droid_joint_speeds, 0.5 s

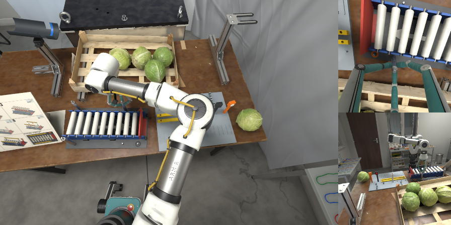R joints 109 26 -103 101 99 -79 1, 617 -30 108, 1 3 -100, 31 95 3, 9, tips 0 -12 198, 10 5 198, -9 5 198. Torso joints 254. Base. Camera 227 -263 868, 41 -2 -91, 3 -100 3

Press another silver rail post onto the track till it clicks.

[0.00, 0.00, 0.00, 0.00, 0.00, 0.00, 0.00, 0.91, 0.000, -0.054, 0.018, 0.064, 0.040, 0.032, -0.065, 0.039, 0.034, 0.000, 0.000, 0.000, 0.000]
